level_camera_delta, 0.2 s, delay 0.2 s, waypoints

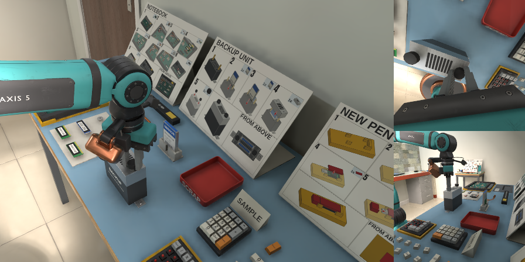R -117 519 506, 0 100 0, 96 0 -29, 23. Camera 651, 5 63 78, 100 -8 0

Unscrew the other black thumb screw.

R500500500500428500477
